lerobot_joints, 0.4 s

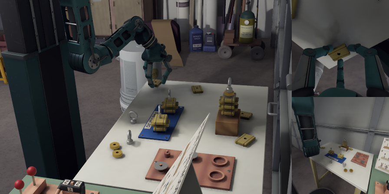R joints -81 -4 113 -27 -79 -137, 178 309 40, 0 1 -100, -80 -60 0, 46, tips 0 -31 153, 27 16 152, -28 16 153. Torso joints 729. Base. Camera 904 -974 647, -47 78 -42, 87 50 -5
{"j1.pos": -81.1, "j2.pos": -4.4, "j3.pos": 113.1, "j4.pos": -27.2, "j5.pos": -78.8, "j6.pos": -137.4, "grip.pos": 31, "thumb_x.pos": 0.0, "thumb_y.pos": -30.7, "thumb_z.pos": 152.9, "index_x.pos": 27.1, "index_y.pos": 15.6, "index_z.pos": 152.4, "middle_x.pos": -27.6, "middle_y.pos": 15.9, "middle_z.pos": 152.6, "t1.pos": 729.0, "forward.pos": 0.0, "left.pos": 0.0, "turn_left.pos": 0.0}

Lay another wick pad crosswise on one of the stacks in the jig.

{"j1.pos": -71.1, "j2.pos": -14.7, "j3.pos": 130.3, "j4.pos": -29.5, "j5.pos": -87.4, "j6.pos": -136.2, "grip.pos": 30, "thumb_x.pos": 0.0, "thumb_y.pos": -29.2, "thumb_z.pos": 152.6, "index_x.pos": 26.6, "index_y.pos": 14.9, "index_z.pos": 152.3, "middle_x.pos": -26.4, "middle_y.pos": 14.8, "middle_z.pos": 152.3, "t1.pos": 729.0, "forward.pos": 0.0, "left.pos": 0.0, "turn_left.pos": 0.0}
